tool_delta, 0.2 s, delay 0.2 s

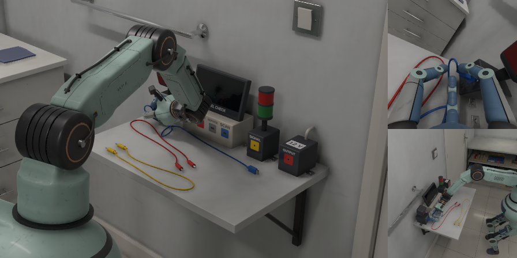R -122 840 1891, -54 39 74, 79 -6 61, 22, tips 0 -18 146, 18 12 147, -15 9 146. Base. Camera 1666, 0 43 90, 100 -1 0

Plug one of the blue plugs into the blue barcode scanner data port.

R502496488500490498498t500501500i499496499m500501500 B500500500
